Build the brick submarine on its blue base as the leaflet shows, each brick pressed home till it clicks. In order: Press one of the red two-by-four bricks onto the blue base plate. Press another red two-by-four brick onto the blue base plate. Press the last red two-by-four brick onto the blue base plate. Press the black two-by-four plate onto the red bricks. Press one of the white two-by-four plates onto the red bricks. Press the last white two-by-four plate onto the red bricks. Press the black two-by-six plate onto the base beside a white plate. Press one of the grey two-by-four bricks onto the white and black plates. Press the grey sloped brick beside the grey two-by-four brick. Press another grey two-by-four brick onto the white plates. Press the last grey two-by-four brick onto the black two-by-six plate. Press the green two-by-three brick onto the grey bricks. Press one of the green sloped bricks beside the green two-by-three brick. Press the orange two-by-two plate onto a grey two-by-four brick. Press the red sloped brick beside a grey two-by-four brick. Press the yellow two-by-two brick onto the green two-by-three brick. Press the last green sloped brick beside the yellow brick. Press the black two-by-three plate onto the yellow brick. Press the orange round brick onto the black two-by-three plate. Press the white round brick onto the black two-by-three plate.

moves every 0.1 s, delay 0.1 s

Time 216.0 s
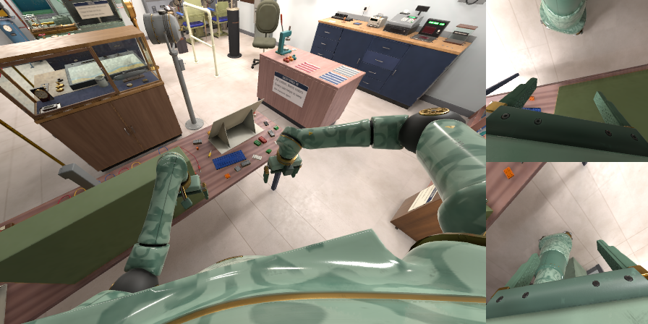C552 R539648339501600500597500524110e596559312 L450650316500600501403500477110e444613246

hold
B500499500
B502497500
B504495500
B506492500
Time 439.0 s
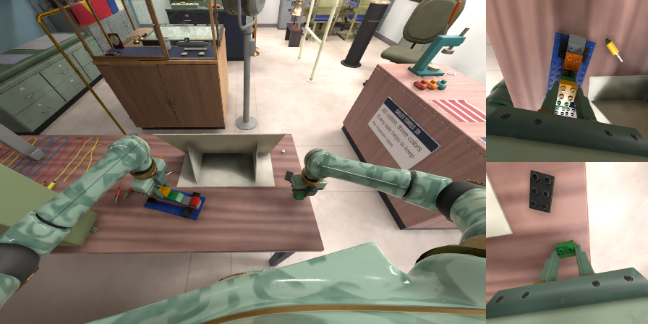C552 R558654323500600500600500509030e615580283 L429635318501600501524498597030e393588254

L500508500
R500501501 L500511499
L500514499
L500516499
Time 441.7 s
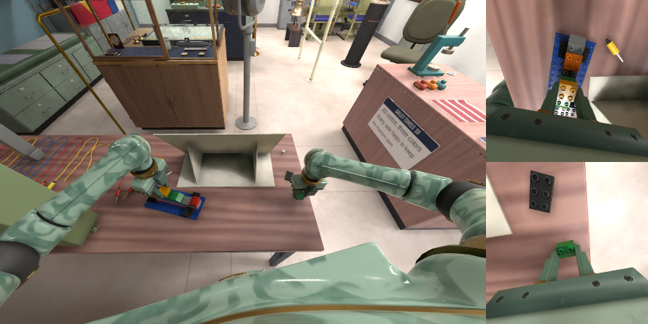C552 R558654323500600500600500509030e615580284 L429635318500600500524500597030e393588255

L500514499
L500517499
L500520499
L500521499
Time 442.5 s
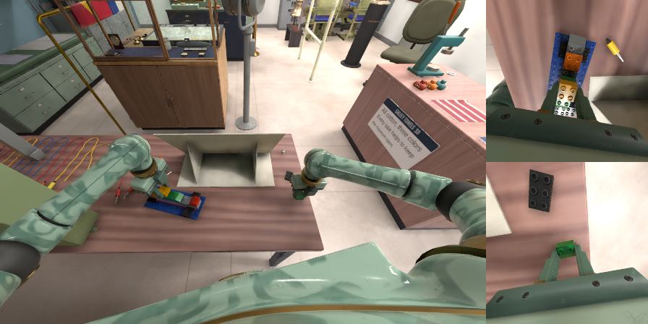C552 R558654323500600500600500509030e615580284 L429635318501600500524500597030e393587255

hold
hold
L500506500
L500508500
L500511499501500501500
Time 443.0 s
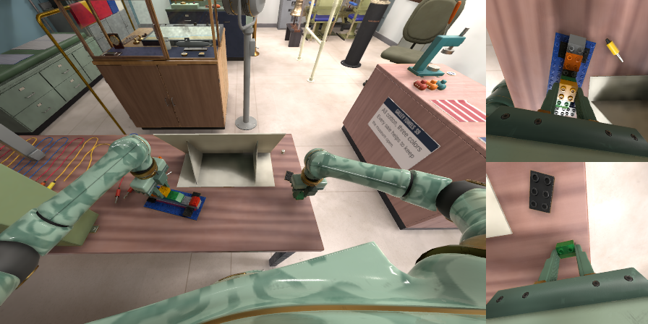C552 R558654323500600500600500509030e615580284 L429635318500600500524500597030e393587255

L500514499e505510494
L500517499
L500520499
L500521499
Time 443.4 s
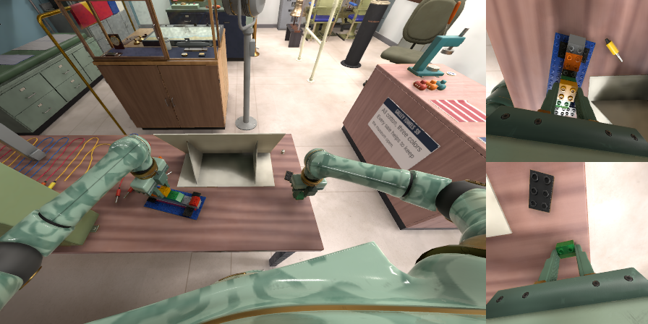C552 R558655324500600500600500509030e614580284 L428635319500600501524499597030e394588255

L500520499
L500513499
L500507499
L500505499
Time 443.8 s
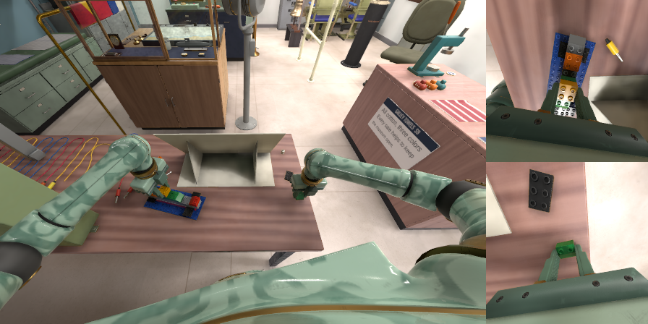C552 R558654323500600500600500509030e615580284 L429635318500600501524499597030e394588254

hold
hold
L500501500
L500498500
L501497500
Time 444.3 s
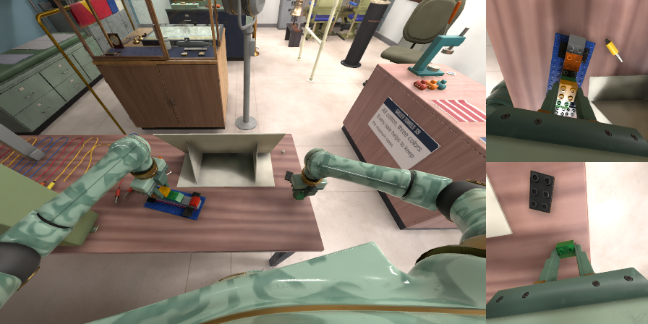C552 R558654323500600500600500509030e615580283 L429635318500600501524499597030e394588254

L501498499499500500500
hold
L500501500
L500502500
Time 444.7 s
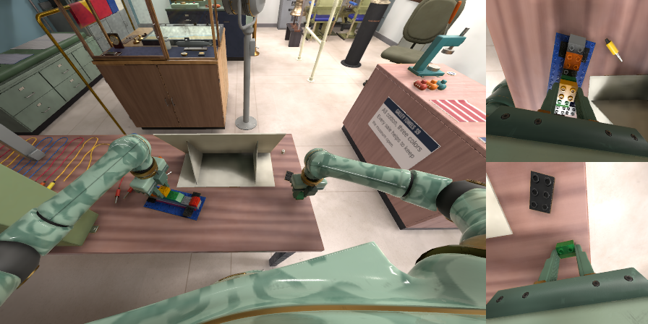C552 R558654323500600500600500509030e615580283 L429634317499600500524500597030e394587254

L500503500
L499502500
hold
L499500499
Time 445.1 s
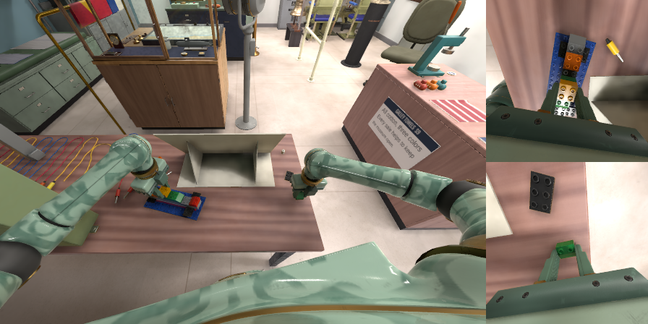C552 R558654323500600500600500509030e615580283 L429635317500600500524500597030e394588254

L501500498
L502500499
L502501502
L501503502
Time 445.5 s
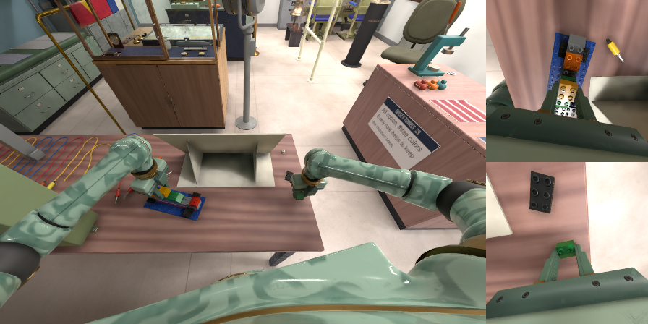C552 R558654323500600500600500509030e615580283 L429635317499600500524500597030e394588254

L499507500
L499510499
L499511499
L499513499
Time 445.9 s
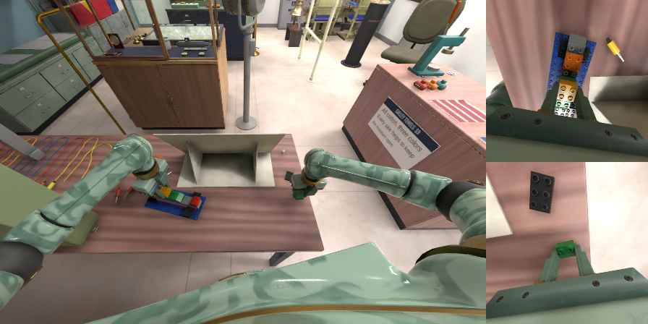C552 R558655324500600500600500509030e615580284 L429636318499600501524500597030e394588255

L499516499
L499517499
L499516499
L499509499
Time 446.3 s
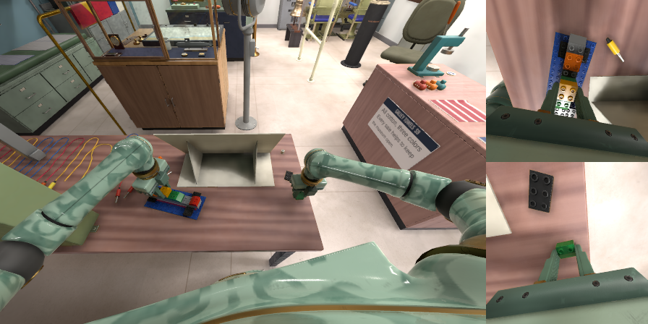C552 R558655324500600500600500509030e614580284 L429637319499600501524500597030e394588255

L499503499
L499501499
hold
hold
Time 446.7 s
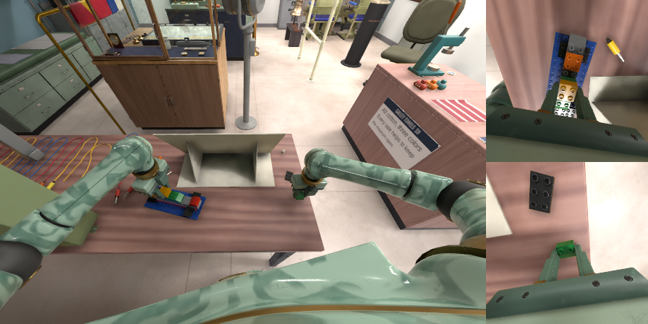C552 R558654323500600500600500509030e615580283 L429636318499600500524500597030e394588254

L500501499500499500514
hold
hold
hold
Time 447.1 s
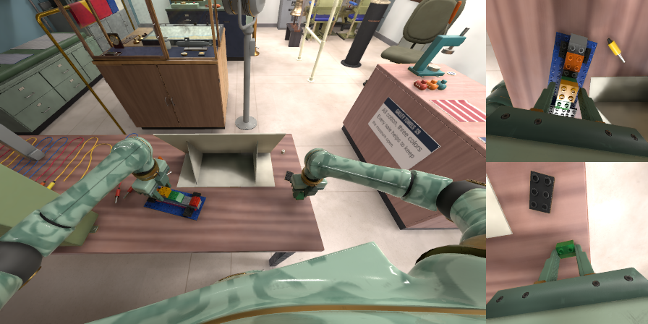C552 R558654323500600500600500509030e615580283 L429637317499600500523500597044e394588254

R500500500 L500498500
R500496500 L500490500
R498491500500499500500 L498480500500500500489
R492485499500495500500 L493476496
R484480499500490500500 L488477491e487489495
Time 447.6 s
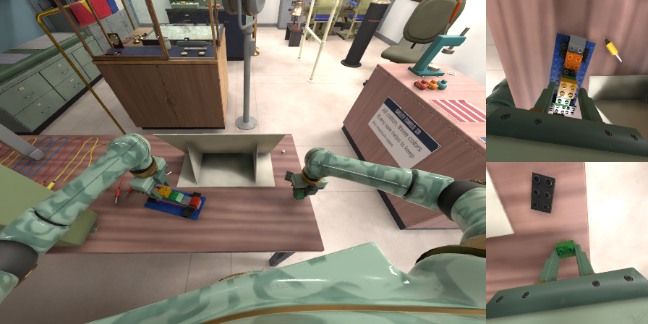C552 R558653323500600500600500509030e615579283 L429632317499600500523500597039e392586255

R472480499500487499500 L487486491
R460482498500487499500 L489495493
R453486498500488500500 L494500497
R451490498500488500500
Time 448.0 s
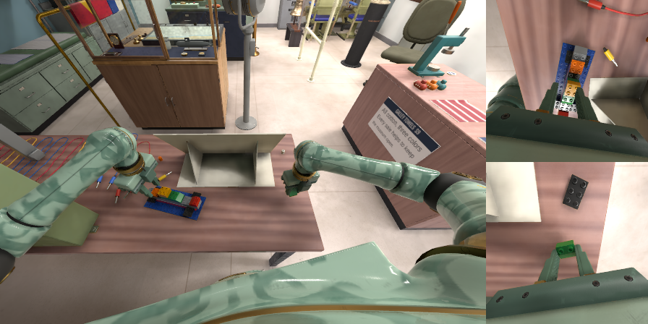C552 R546645323500600500597500526030e609581289 L424626314499600501523500597033e388583252

R451494497500488500500
R450496497500487501500 L500500499
R450499497500488501500
R452502497500488500500
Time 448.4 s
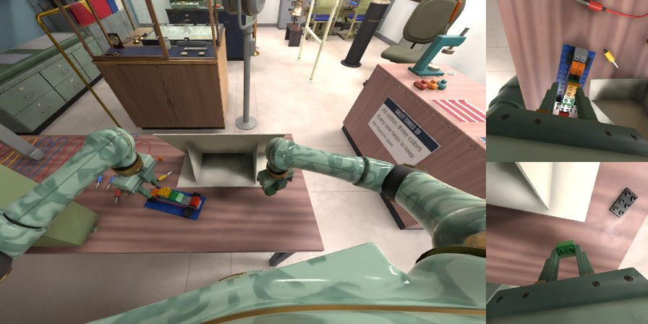C552 R525642321500600500590500544030e593586298 L423626314499600500523500597033e387582252

R459504498500487500500
R468505498500488501500e470509502
R479505499500491501500
R488506499501493500500
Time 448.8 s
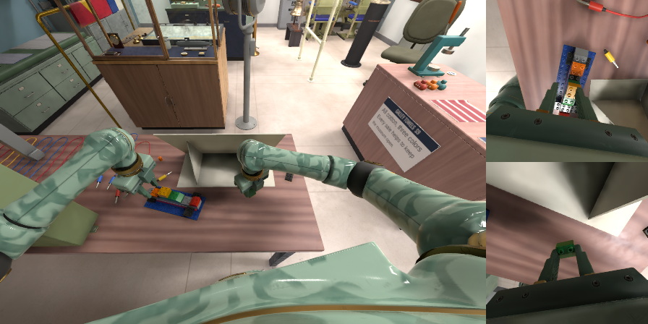C552 R505644320500600499579500561030e574590302 L423626314499600500523500597033e388583251

hold
hold
hold
hold
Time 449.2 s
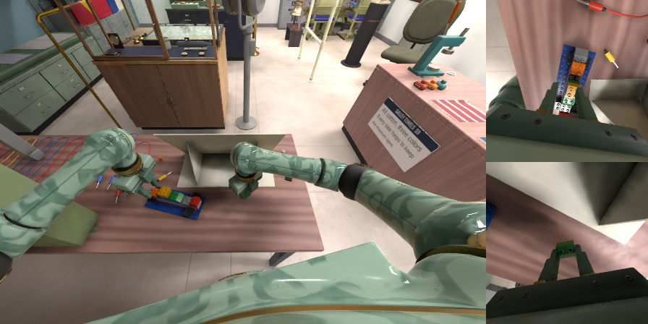C552 R503645320501600500576499565030e573591302 L423626314499600500523500597033e388583251

hold
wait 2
R501499499
hold
hold
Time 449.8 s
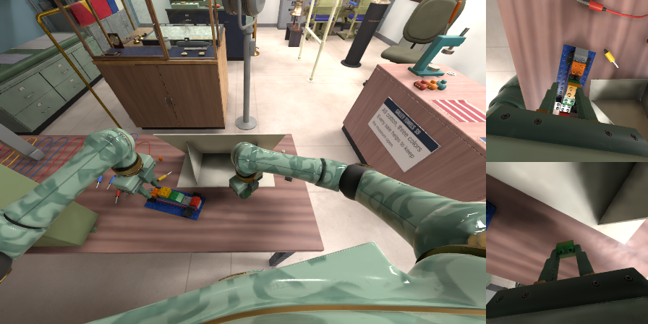C552 R504645320500600500576500565030e573591302 L423626314499600500523500597033e387583252

hold
B500504501
B501513502
B501522503
B501524504
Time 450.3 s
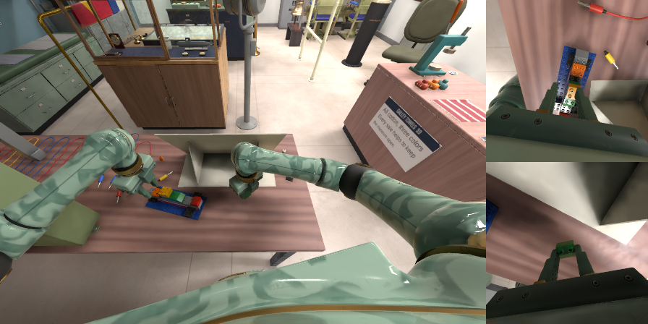C552 R503645320500600500576500565030e572591302 L423626314499600500523500597033e386583251

B500516503
hold
hold
hold
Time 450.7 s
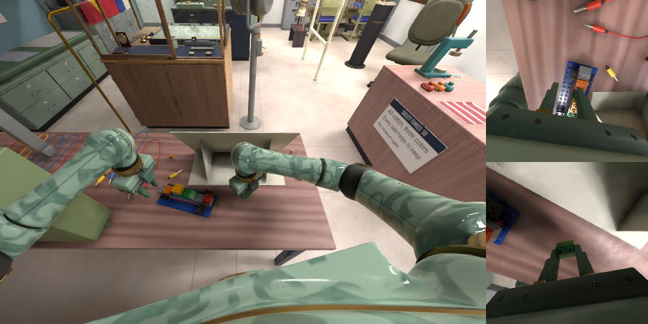C552 R504645320501600500576499565030e574591302 L423626314500600500523500597033e388583252

hold
hold
hold
R501500500
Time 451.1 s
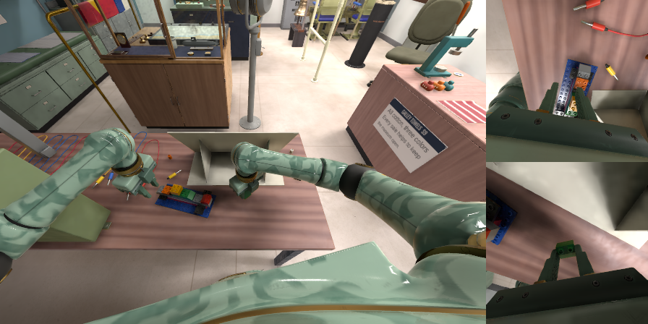C552 R504645320501600500576499565030e574591302 L424626314500600500523500597033e388583252

hold
hold
R495491499500495500500 L493502505500496500500
R489482499500489500500 L486505511500491500500
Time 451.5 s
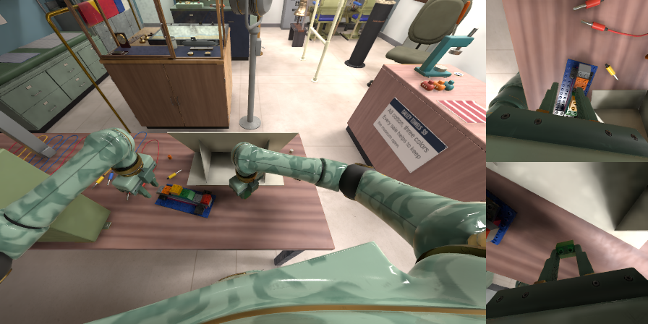C552 R504645320500600500576500565030e573591302 L423626314499600500523500597033e388583252

R477478499500487500500 L478507517500489500500
R465478498500488500500 L471508522500489500500
R456481498500488500500 L467508526501490500500
R450485498500487500500 L464508528501490500500
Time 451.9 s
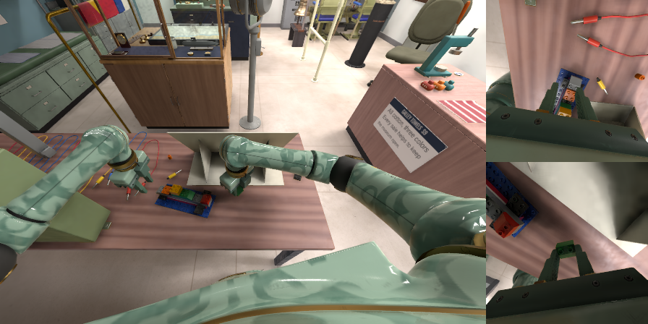C552 R494637320500600500564500577030e565587307 L414629321500600500508500600033e389582253

R448489497500488500500e447494499 L463511527500490500500
R447492497500488500500 L465513526501489501500
R447496497501487501500 L473516521501489501500
R448500497501488501500 L481517515501490501500
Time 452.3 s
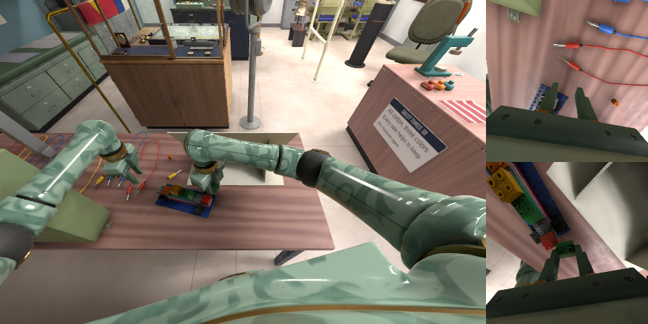C552 R472632319501600499549500587030e542583307 L399634332500600499493501600033e393581260

R456503497501488501500 L489515508501492501500
R465504498501488501500 L495511504501494501500
R477506499500490501500 L499506501
R487506500500493501500 L500501500
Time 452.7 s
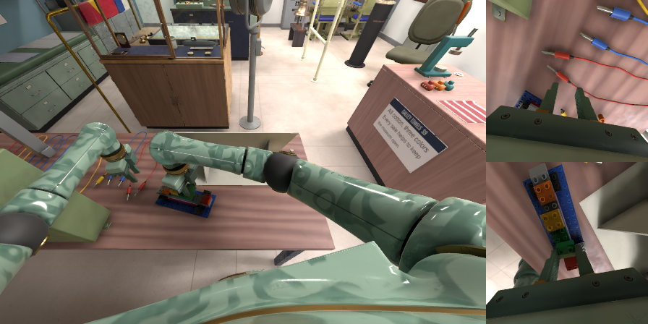C552 R452633318501600500531500595030e522579301 L393641337500600500480500598033e397581265

R495505500
R499505500
hold
hold
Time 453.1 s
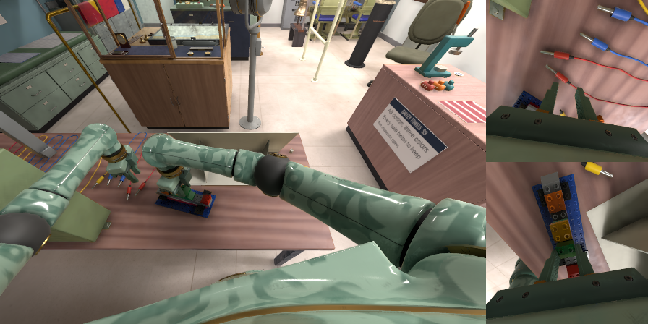C552 R449635317500600500525500597030e518578298 L393641337499600500480500598033e397581264

hold
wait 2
R498500500500499500500
R496501500500498500500
R497501500
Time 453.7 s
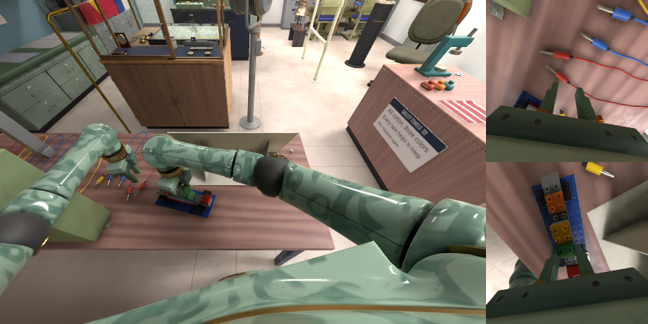C552 R448636318500600500525500597030e518578298 L393641337499600500480500598033e397581264

R499501500
R500502500
R500503500
R500505500
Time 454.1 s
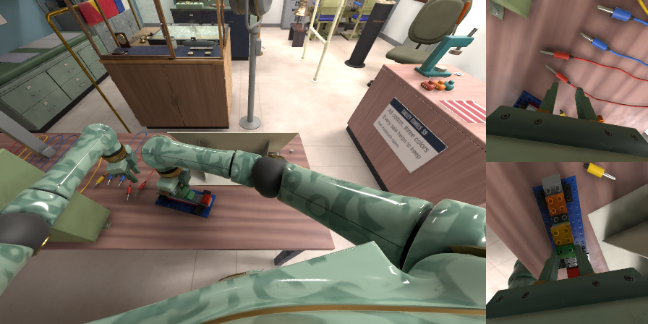C552 R447636318500600500524500597030e516577297 L393641337499600500480500598033e397581265

R500508500
R500510500
R500511500
R500515500
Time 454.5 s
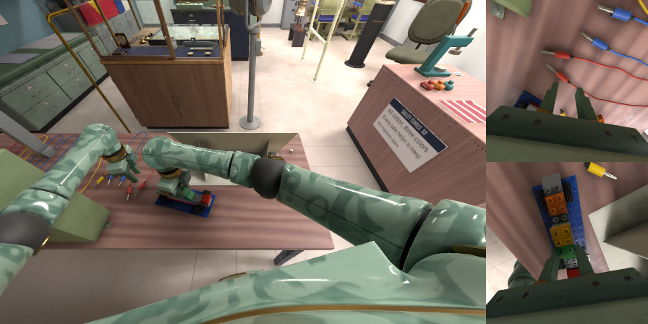C552 R447637318500600500524500597030e515578297 L393641337499600500480499598033e397581265

R501517500
R501518500
R501517500
R501510500
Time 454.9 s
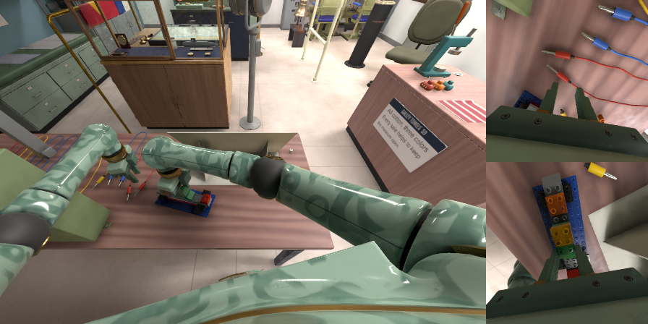C552 R447637319500600500523500597030e515578297 L393641337499600500480499598033e397581265

R501504500
R500503500
R500502500
hold
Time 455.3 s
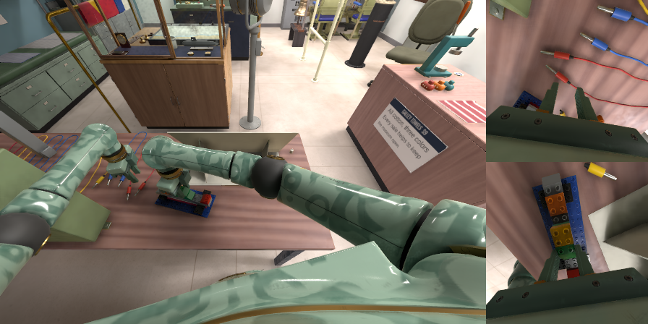C552 R447637318500600500524500597030e516578297 L393641337499600500480500598033e397581265

hold
R500500500
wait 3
R500500500500500500514
hold
R500499499 L501500500
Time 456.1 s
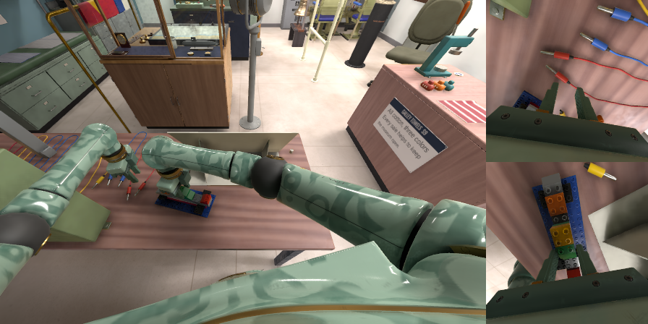C552 R447637318500600500524500597044e516578297 L393641337499600500480500598033e397581264

R501492499 L505500504
R502483499 L510501510
R504472499 L511502510
R508463498 L509504507
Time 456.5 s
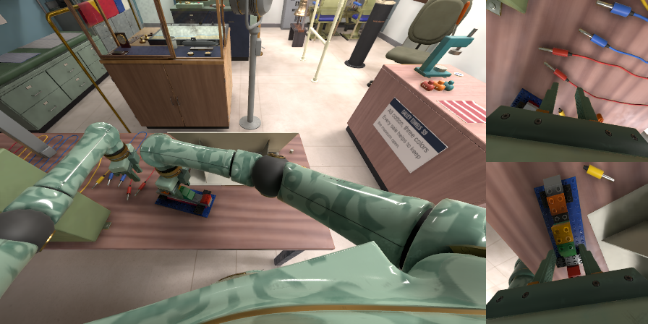C552 R448632318500600500524500597044e518576299 L396642340500600500480500598033e400580268

R514456495 L504503503
R521454494 L501501501
R529456492
R535460490
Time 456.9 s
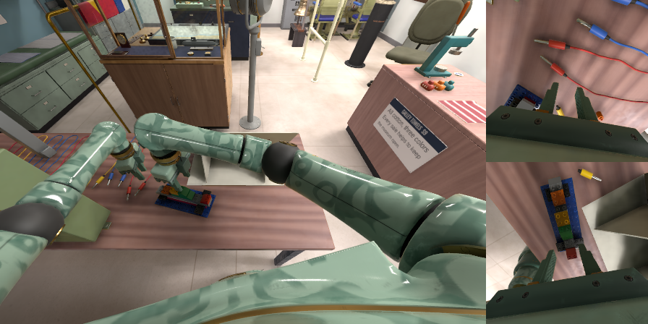C552 R455613316499600501524500597044e527571308 L397643341499600500480500598033e402580269

R540466489
R544471488
R547476486
R549481486
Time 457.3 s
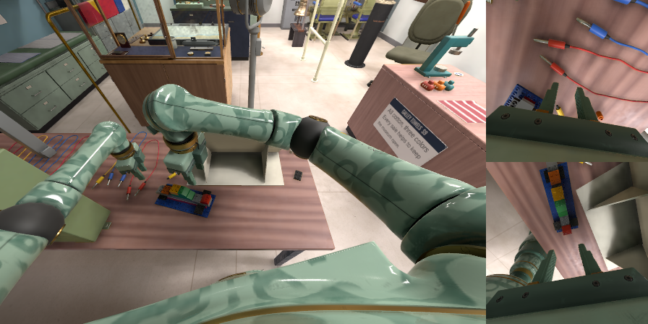C552 R470601312499600501524499597044e540564316 L397643341499600500480500598033e402580269

R545488487e539488508
R537495489e533495504
R525501492e522500501
R515505495
